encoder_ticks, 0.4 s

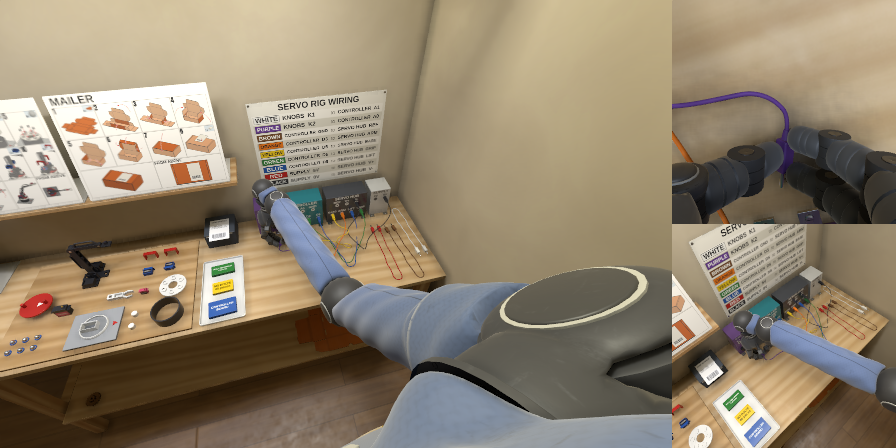R joints 35 4 1 59 -10 -97 -44, 932 -309 27, -6 -7 -100, 64 76 -9, 2, tips 0 -12 176, 15 12 177, -15 13 177. Torso joints 926. Base. Head -34 45. Camera 126 -50 944, 59 -39 -71, -55 -83 0
2449,2097,2058,2717,1937,943,1551,2,0,-12,176,15,12,177,-15,13,177,926,0,0,2048,1666,2559

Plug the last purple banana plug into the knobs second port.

2433,2087,2093,2747,1928,957,1538,0,0,-9,175,15,10,177,-15,11,176,926,0,0,2048,1667,2559
